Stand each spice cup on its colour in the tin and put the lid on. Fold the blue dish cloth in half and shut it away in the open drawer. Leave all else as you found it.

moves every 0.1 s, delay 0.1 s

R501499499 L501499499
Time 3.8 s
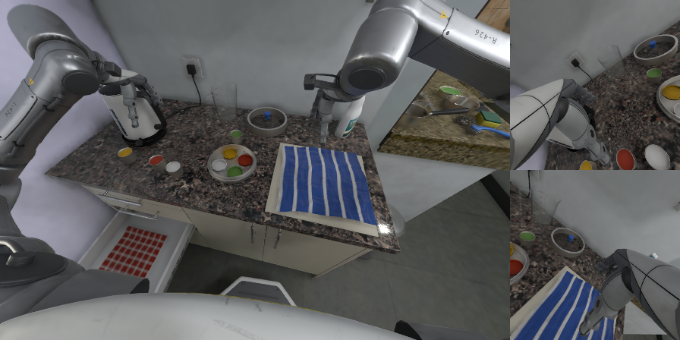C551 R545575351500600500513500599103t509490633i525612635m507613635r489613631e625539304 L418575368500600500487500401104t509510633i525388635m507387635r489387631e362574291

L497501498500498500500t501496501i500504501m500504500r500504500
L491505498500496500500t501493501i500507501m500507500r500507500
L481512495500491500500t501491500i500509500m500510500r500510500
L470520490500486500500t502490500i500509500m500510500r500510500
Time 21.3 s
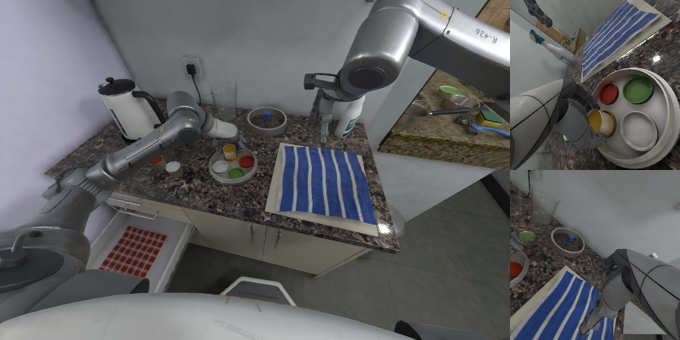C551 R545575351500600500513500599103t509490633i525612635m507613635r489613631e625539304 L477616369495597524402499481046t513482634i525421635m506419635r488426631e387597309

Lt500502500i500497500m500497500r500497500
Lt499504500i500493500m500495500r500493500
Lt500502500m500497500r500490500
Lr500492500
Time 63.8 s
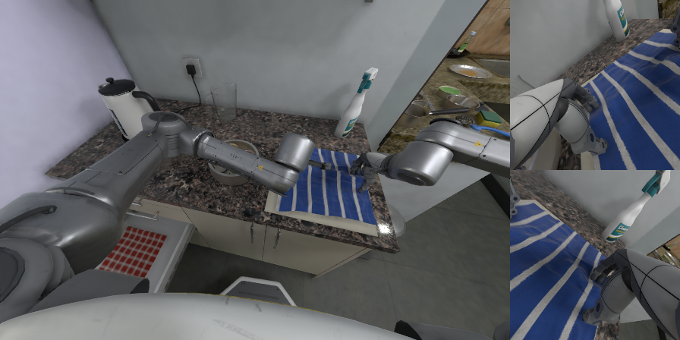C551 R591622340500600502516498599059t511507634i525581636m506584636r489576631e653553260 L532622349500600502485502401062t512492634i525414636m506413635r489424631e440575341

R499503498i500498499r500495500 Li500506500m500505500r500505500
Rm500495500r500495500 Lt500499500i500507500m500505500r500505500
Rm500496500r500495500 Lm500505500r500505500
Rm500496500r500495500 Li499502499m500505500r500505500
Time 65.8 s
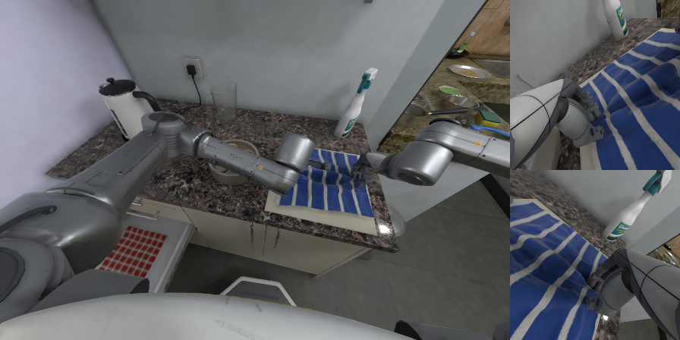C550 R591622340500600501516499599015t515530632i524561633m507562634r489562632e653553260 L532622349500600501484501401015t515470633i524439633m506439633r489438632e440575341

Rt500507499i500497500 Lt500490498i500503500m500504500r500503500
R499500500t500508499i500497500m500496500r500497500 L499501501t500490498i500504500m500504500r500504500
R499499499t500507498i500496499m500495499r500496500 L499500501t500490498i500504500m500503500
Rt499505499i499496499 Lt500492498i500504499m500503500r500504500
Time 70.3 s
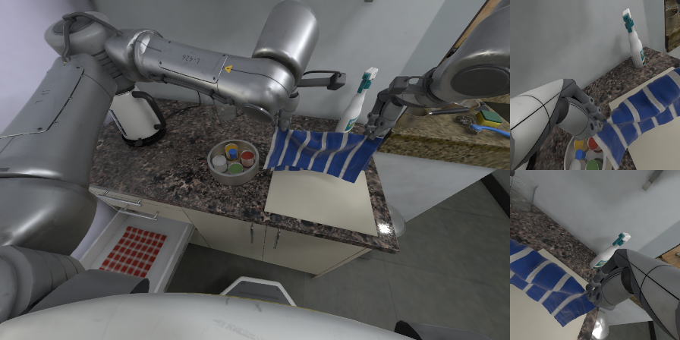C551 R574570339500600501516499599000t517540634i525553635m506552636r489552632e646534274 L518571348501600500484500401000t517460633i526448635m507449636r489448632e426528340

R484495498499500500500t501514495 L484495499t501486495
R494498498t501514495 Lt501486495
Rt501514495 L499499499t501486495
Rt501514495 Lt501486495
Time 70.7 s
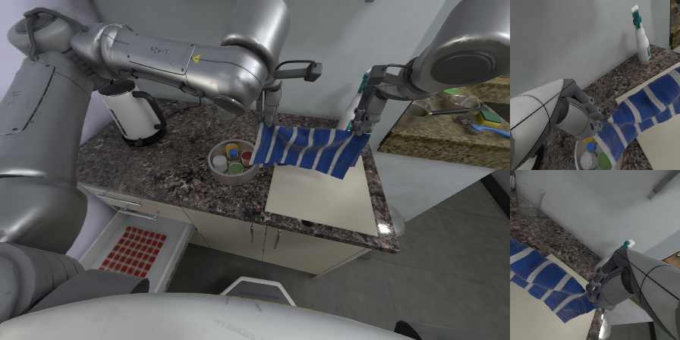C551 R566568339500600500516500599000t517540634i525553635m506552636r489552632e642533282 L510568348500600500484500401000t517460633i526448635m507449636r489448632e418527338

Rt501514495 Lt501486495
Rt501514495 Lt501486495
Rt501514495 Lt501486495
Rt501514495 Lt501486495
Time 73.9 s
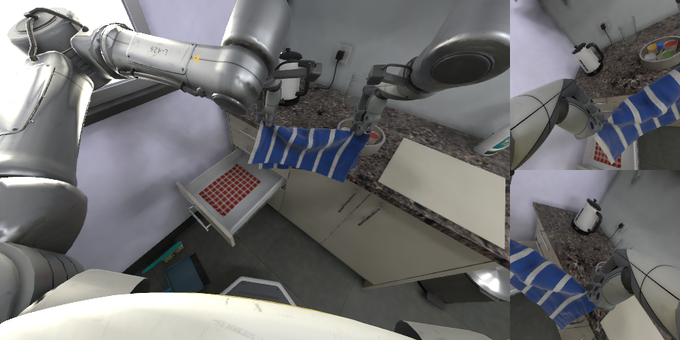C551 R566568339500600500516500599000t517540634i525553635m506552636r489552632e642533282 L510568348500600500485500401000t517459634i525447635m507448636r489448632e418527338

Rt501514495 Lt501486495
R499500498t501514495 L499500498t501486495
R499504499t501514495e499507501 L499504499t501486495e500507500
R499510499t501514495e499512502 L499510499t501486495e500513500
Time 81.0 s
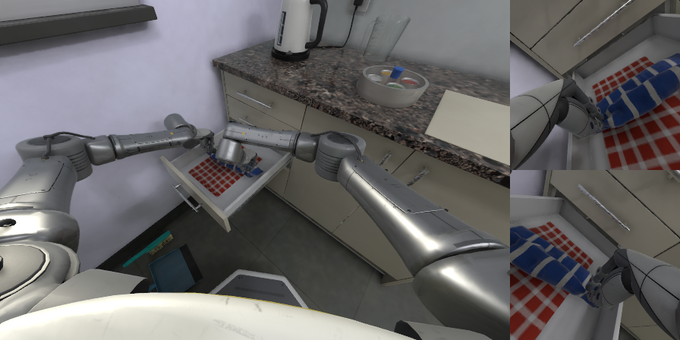C551 R490656377500600501556499583000t517540634i525553635m506552636r489552632e553578324 L442657409500600500445500416000t517459634i525447635m507448636r489448632e385576318

R488519479t501514495 L487519479t501486495
R487519479t501514495 L487519479t501486495
R489516481t501514495e486506496 L488517482t501486495
R492512485t501514495e488501498 L491513485t501486495
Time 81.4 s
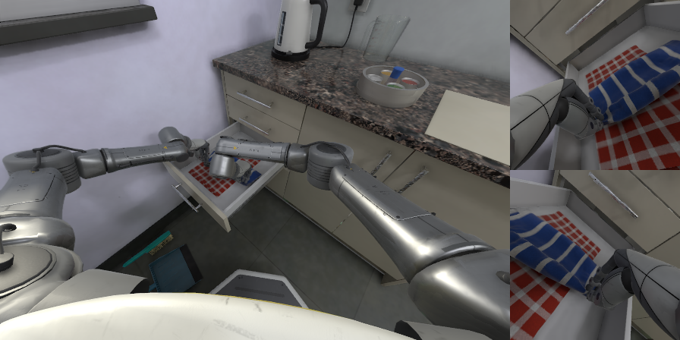C551 R484665368500600500556500583000t517540634i525553635m506552636r489552632e549584321 L435665400500600500445500416000t517459634i525447635m507448636r489448632e379580311

R496507492t501514495 L495506491t501486495
Rt501514495 Lt501486495
Rt501514495 L501499499t501486495
Rt501514495 Lt501486495
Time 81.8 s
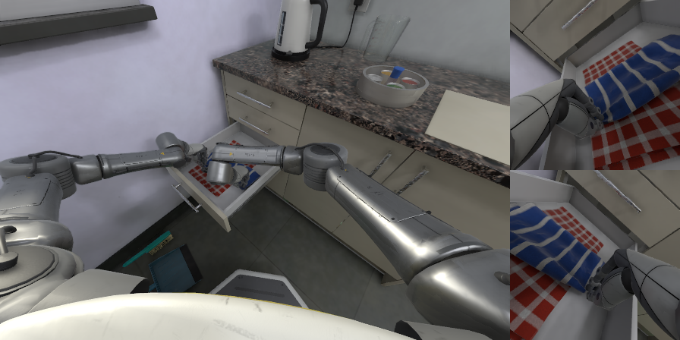C551 R482668365500600500556500583000t517540634i525553635m506552636r489552632e546584321 L433668398501600500445500416000t517459634i525447635m507448636r489448632e377582308

Rt501514495 Lt501486495
Rt501514495 Lt501486495
R501499499t501514495 Lt501486495
R502499499t501514495 L501498500t501486495
Rt501514495 Lt501486495
Rt501514495 L501498499t501486495
Rt501514495 Lt501486495
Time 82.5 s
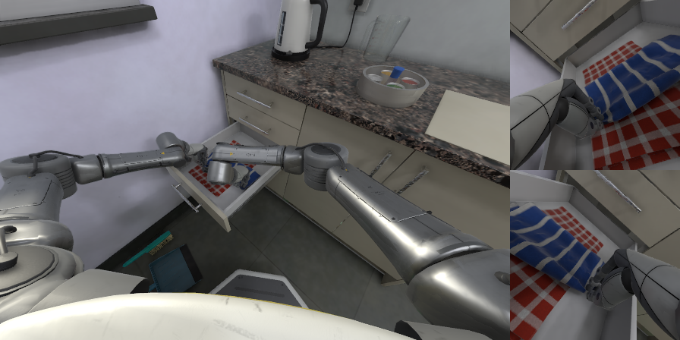C551 R483668365500600500556500583000t517540634i525553635m506552636r489552632e546584321 L434668398500600500445500417000t517459634i525447635m507448636r489448632e377582308

Rt501514495 Lt501486495
Rt501513496i497492497m500495497 Lt501487495i498508497m499505497
Rt500504498i499502500m500504499r499509501 Lt500496498i500499500m500495499r500491501
Rt498491500i501516501m500513498r499524502 Lt498510500i501484502m500487499r500477502
Rt497483501i501524500m500524500r500522500 Lt497518501i501478501m500476500r500477500
Rt497483501i500520500m500520500 Lt497518501i500478499r500487499
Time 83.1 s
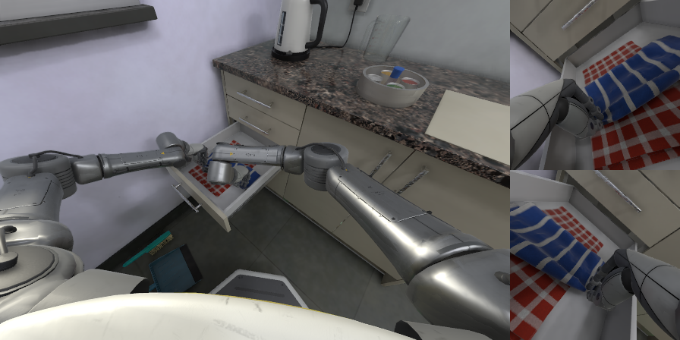C551 R483668365500600500556500583001t517540633i525557636m507557635r488563633e546584321 L434668398500600500445500416001t517460633i525443636m507442635r489438633e377582308

Ri499512499m500513500r500507498 Li499488499m500487500r500492498
Ri499504500 Lr500496499
Lt500501500i500499500
hold
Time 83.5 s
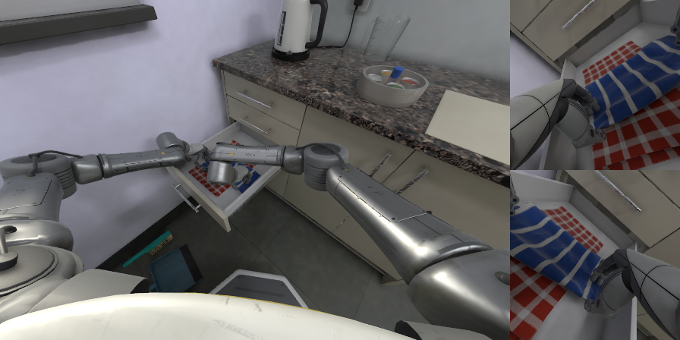C551 R483668365500600500556500583039t514523634i525578635m507579635r488578631e546584321 L434668398500600500445500417039t514477634i525422636m507421635r489421631e377582308

hold
R500498498 L500498498
R497497494 L497497493
R494496490 L494496488
R492496487 L491496485
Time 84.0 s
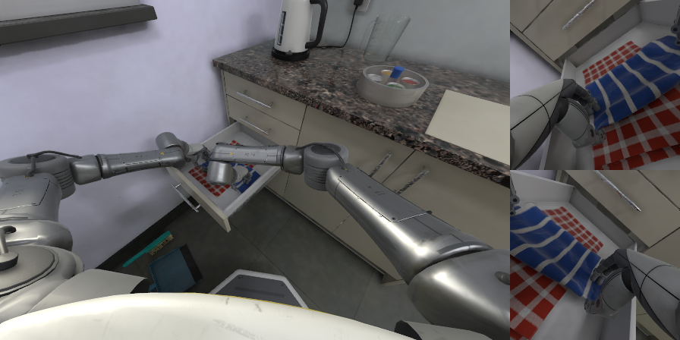C551 R482667364500600500556500583040t514523634i525579636m507579635r488579631e546584321 L433667397500600500445500416040t514477634i525422636m507421635r489421631e376581307

R491495485 L490493484
R492491486 L491487486
R493485488 L494479488
R495474491 L497468492
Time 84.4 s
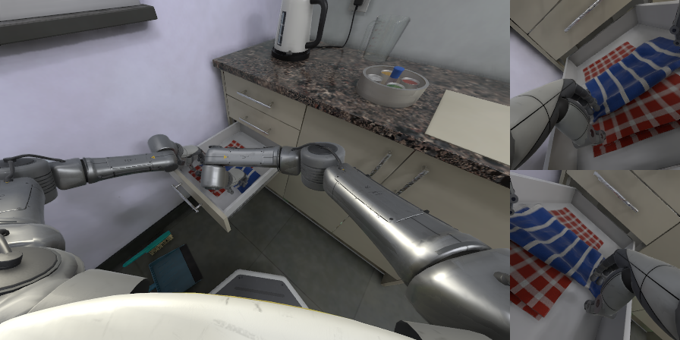C551 R478665359500600500556500583040t514523634i525579636m507579635r488579631e544583321 L429664390500600500445500416040t514477634i525422636m507421635r489421631e371578302

R498465495 L498459495e491470499
R499460496e500471509 L498455496
R500459495e500468509 L498458496
R503459494 L499469496
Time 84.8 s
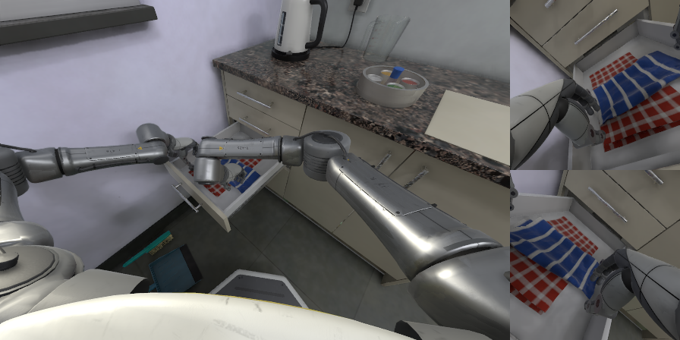C551 R476651356500600501556499583040t514523634i525579636m507579635r488579631e544575324 L427648388500600501445501416040t514477634i525422635m507421635r489421631e366567299

R509460491e509467508 L500480498
R519462485e518466508 L501490499
R527464481e523461507 L501497499
R529467481e522458505
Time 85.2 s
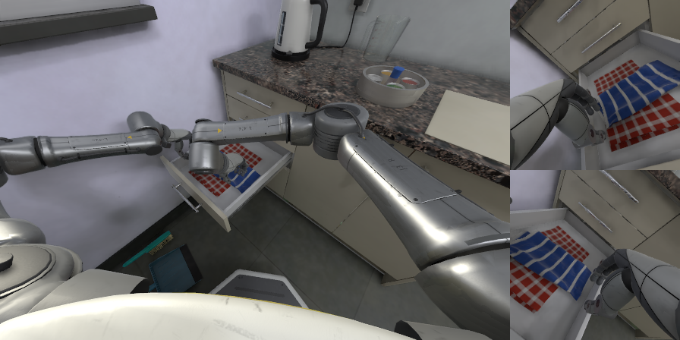C551 R481634352500600501556499583040t514523634i525579636m507579635r488579631e550560328 L427639387500600500445500417040t514477634i525422635m507421635r489421631e364560298

R526472483e517460502 Le501502501
R519481487e512473500
R512488492
hold
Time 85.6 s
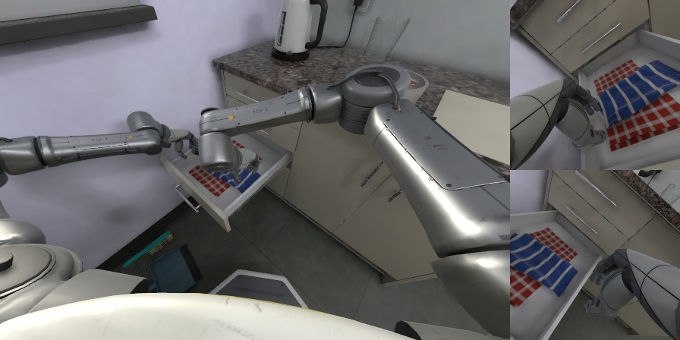C551 R491622345500600501555499583040t514523634i525579636m507579635r488579631e558543329 L427638388500600500445500417040t514477634i525422635m507421635r489421631e364560298

hold
hold
hold
hold
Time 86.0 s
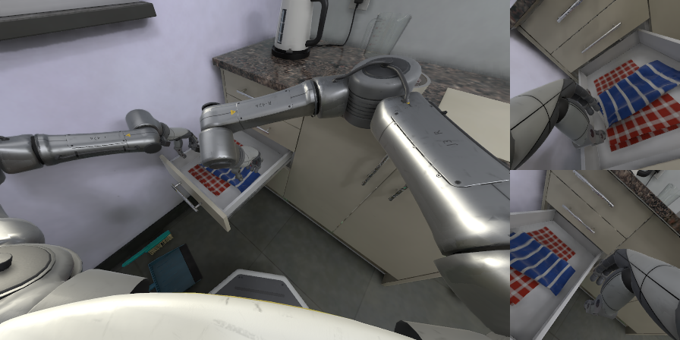C551 R492619344500600500556500583040t514523634i525579636m507579635r488579631e559541329 L427637387500600500445500417040t514477634i525422635m507421635r489421631e364559298

L499499492501501500500t500499500i500501500m500501500r500501500
L497499483502502499500t501495500i500505500m500504500r500504500
L494498471503504498500t501492500i500508500m500507500r500507500
L491498460503506497500t502490500i500510500m500510500r500510500
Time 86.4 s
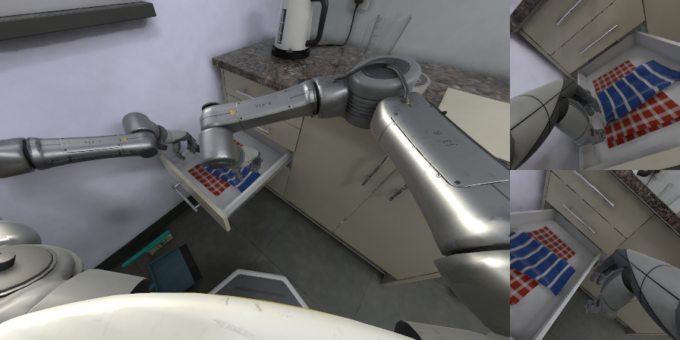C551 R492620344500600500556500583040t514523634i525579636m507579635r488579631e559541329 L426637383502600502443503418034t514474634i525425636m507424635r489424631e362559295

L489499452504506496500t502490500i500510500m500511500r500511500
R501499499 L488500448504506496500t502491500i500506500m500511500r500507500
L488501449504507496500t500497500i500506500m500505500r500505500
R501499499 L490504451504507496500t500497500m500503500r500504500
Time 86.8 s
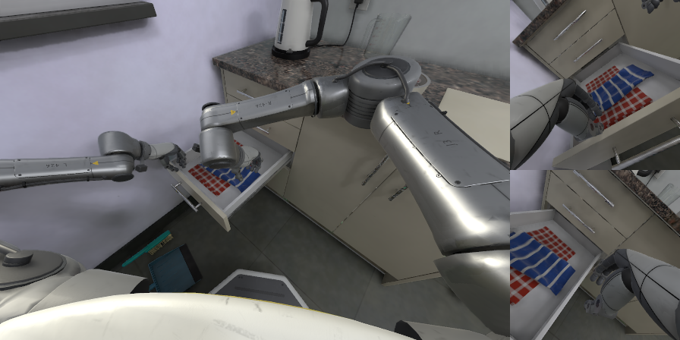C551 R492619344500600500556500583040t514523634i525579636m507579635r488579631e559541329 L421637363507599508436511424010t516462634i525436636m507437636r489435631e354552279

L493514460503506497500t500498499i500503499
L496524470502504498500t501492498i499505498m500503499r500501500
L499532483501502498500t500499500i499500500m500501500
L502535494t500499500i500501500m500501500
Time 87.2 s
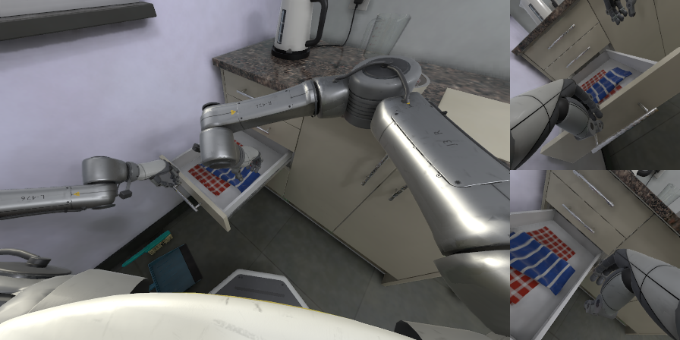C551 R492619344500600500556500583040t514523634i525579636m507579635r488579631e559541329 L418645348511599512431517429001t517458633i524441634m507440635r489438631e350552266

L502528500t500494498i500504499m500502499
L502518500t500502501i501499500m500499500
L502507500
L501502499i500497501
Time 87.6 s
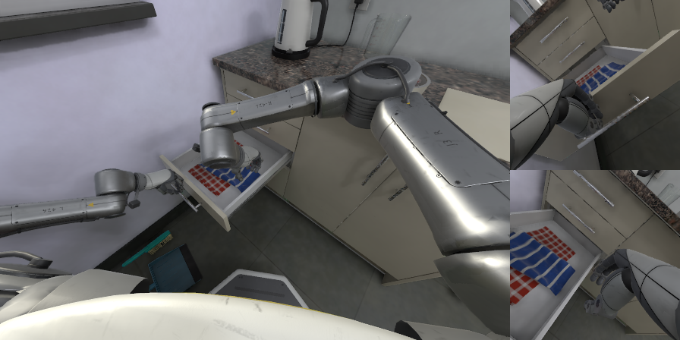C551 R492620344500600500556500583040t514523634i525579636m507579635r488579631e559541329 L419656347512599512431517430001t517458633i525441635m507440635r489438631e351564265

hold
hold
L505498504
L510498510
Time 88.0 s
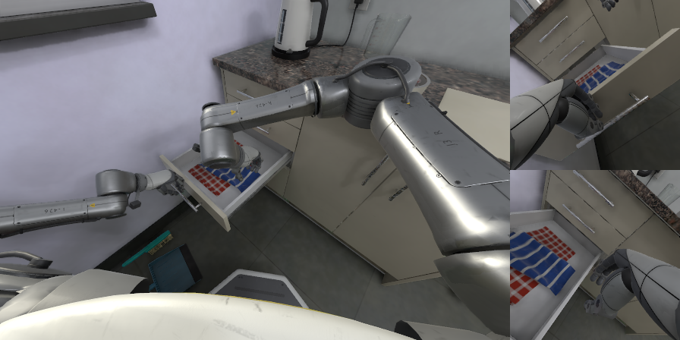C551 R492619344500600500556500583040t514523634i525579636m507579635r488579631e559541329 L419656348512599512431517430005t517460634i525439635m507439635r489438631e351565265

L514499514501500500500
L517499518502500499500m500496501
L523499523504499497500
L528499529506498495500m500495502
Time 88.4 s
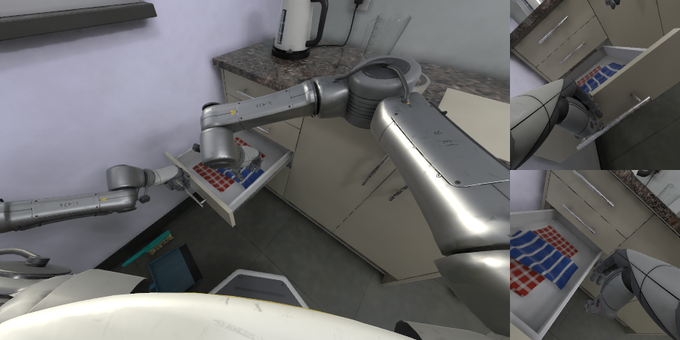C551 R492620344500600500556500583040t514523634i525579636m507579635r488579631e559541329 L425656355513598514431520430003t517460634i525439635m507442634r489438631e352569269

L532499533508498494500
L534498536509497493500m500494502
L535498536510497493500m500494502
L535499536510497493500m500494502e533549510
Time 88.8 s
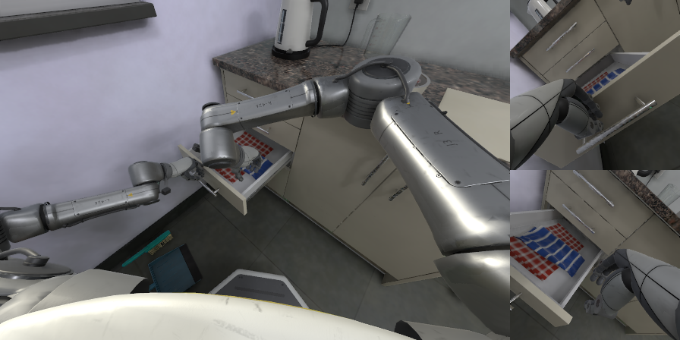C551 R492619344500600500556500583040t514523634i525579636m507579635r488579631e559541329 L439656370522594526437534431004t517460634i525439635m506440635r489438631e359587274

L535499536510496493500m500494502e537547510
L534499536510496493500e540546511
L534501535510497493500e543546512
L534500535510497493500
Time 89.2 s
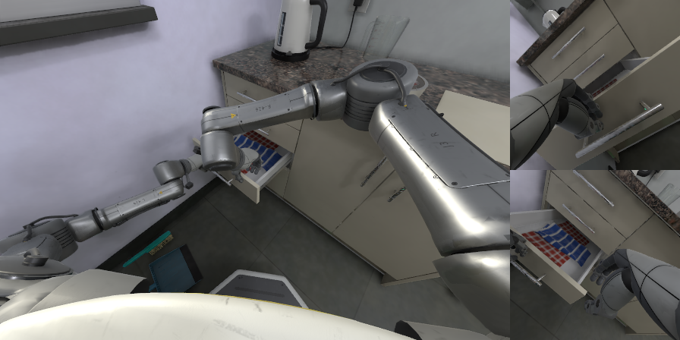C551 R492622344500600500556500583040t514523634i525579636m507579635r488579631e559542329 L454658386530586540445550434005t517460634i525439635m506439635r489438631e374609279

L535499535510497493500
L535498536510497493500m501495502
L535499536510497493500
L535500535510496493500
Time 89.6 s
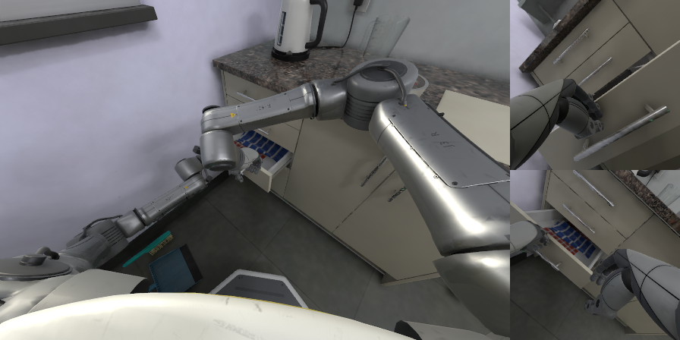C551 R492621344500600500556500583040t514523634i525579636m507579635r488579631e558542329 L469658403537576553454565440005t517460634i525439635m506439635r489438631e394625284

L534500535509496493500
L534499536510497493500
L534499535510497494500m500494502
L533500533509497494500
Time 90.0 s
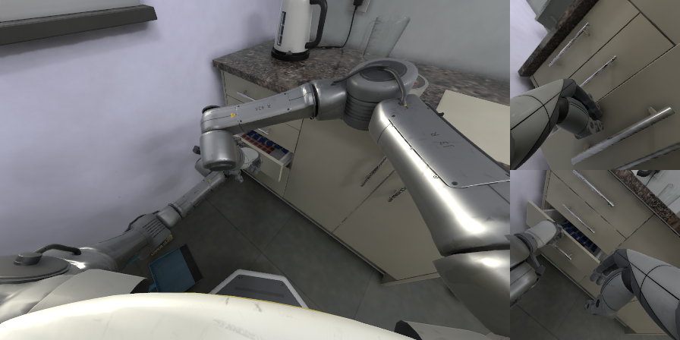C551 R492621344500600500556500583040t514523634i525579636m507579635r488579631e558542329 L483658419543563565464577448005t517460634i525439635m507439636r489438631e420633292

L527499526506497495500
L520498519504498498500m500496501
L513499514502499499500m500501499
L511499512
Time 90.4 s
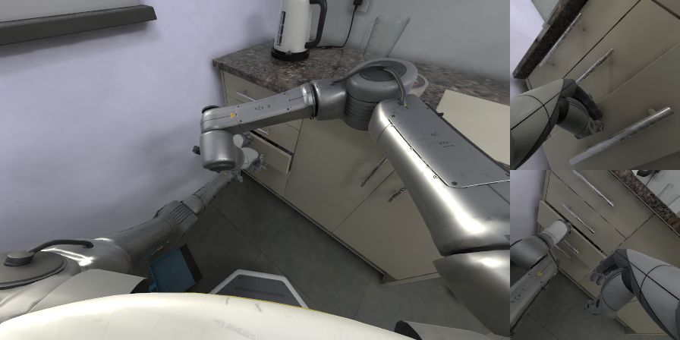C551 R492621344500600500556500583040t514523634i525579636m507579635r488579631e558542329 L494658430544555571470583453007t517460634i525439635m507435636r489438631e439630302

L511499512m500501500
L512498512m500501500
L511498511i501498501m500501500
L509498508m500502500
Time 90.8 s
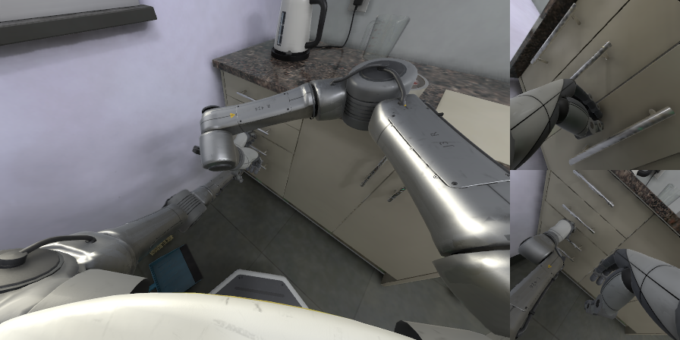C551 R492621344500600500556500583040t514523634i525579636m507579635r488579631e558542329 L498658435545555571471584454006t517460634i525440635m507437636r489438631e446624309

L505498503m500501500
Li501495502
L503500501i501493502m500497501
Li501492502m500496501
Li501490503
Lt500501500i501488503m500493502r500499500
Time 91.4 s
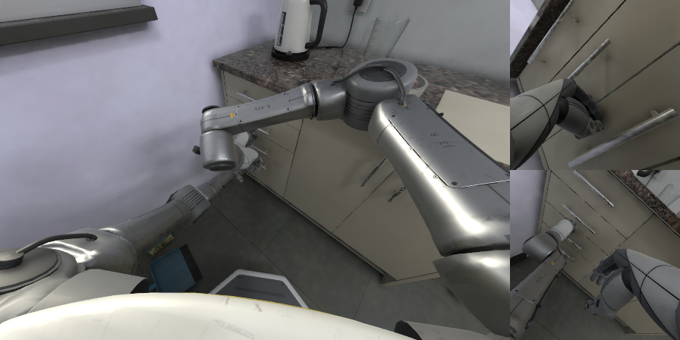C551 R492621344500600500556500583040t514523634i525579636m507579635r488579631e558542329 L500658437544554571471584454001t517460634i524444634m506442634r489438631e450622312

L500497498t499505500i501483503m501489503r500495500
L496494494t499508500i501477503m501483503r500492500
L490486488t498510500i500474502m501480502r500490500
L485480481t499508500i500475501m500483500r500491500
